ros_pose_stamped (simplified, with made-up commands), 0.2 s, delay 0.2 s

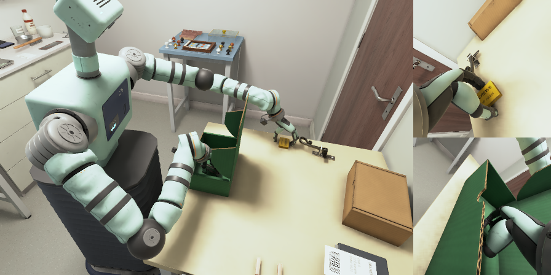R 412 3 11, 12 -7 -99, 54 84 0, 12, tips 15 21 91, 15 54 92, 5 38 54. L 701 195 16, 0 0 -100, -98 20 0, 55, tips 13 -6 104, 18 -73 105, 3 -73 105. Base. Camera 461 -621 677, -8 77 -63, 99 12 1
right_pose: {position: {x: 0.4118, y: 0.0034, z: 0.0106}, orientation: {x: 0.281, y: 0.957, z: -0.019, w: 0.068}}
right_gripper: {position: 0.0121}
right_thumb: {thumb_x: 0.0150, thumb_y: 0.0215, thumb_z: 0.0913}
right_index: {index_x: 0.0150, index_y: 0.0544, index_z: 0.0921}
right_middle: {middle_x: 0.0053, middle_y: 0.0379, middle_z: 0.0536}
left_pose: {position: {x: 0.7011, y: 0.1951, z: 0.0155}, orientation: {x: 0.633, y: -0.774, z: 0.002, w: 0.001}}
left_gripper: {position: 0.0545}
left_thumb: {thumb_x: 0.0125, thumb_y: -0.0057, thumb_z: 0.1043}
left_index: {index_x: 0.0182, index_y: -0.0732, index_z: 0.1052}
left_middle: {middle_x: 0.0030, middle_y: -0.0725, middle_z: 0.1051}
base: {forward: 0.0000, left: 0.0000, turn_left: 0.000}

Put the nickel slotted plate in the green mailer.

right_pose: {position: {x: 0.4139, y: 0.0026, z: 0.0016}, orientation: {x: 0.281, y: 0.957, z: -0.019, w: 0.068}}
right_gripper: {position: 0.0000}
right_thumb: {thumb_x: 0.0153, thumb_y: 0.0305, thumb_z: 0.0871}
right_index: {index_x: 0.0167, index_y: 0.0436, index_z: 0.0870}
right_middle: {middle_x: 0.0053, middle_y: 0.0379, middle_z: 0.0535}
left_pose: {position: {x: 0.7011, y: 0.1951, z: 0.0153}, orientation: {x: 0.633, y: -0.774, z: 0.001, w: 0.001}}
left_gripper: {position: 0.0539}
left_thumb: {thumb_x: 0.0126, thumb_y: -0.0064, thumb_z: 0.1044}
left_index: {index_x: 0.0182, index_y: -0.0729, index_z: 0.1052}
left_middle: {middle_x: 0.0030, middle_y: -0.0723, middle_z: 0.1051}
base: {forward: -0.0001, left: 0.0002, turn_left: 0.000}
